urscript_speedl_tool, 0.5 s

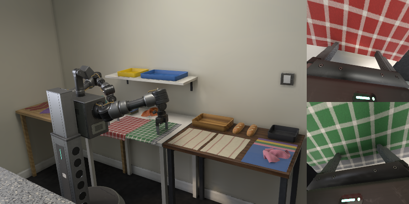R 25 831 1992, 0 100 0, 57 0 82, 110. L -390 832 2248, 0 100 0, -57 0 -82, 110. Base. Camera 1645, -2 29 96, 100 6 0

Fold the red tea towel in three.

speedl(in_tool([-0.019, -0.001, 0.000, 0.00, 0.00, 0.00]), a=5) # right
rq_move(0) # right
speedl(in_tool([-0.051, 0.002, 0.000, 0.00, 0.00, 0.00]), a=5) # left
rq_move(0) # left
set_base([0.000, 0.000, 0.000])
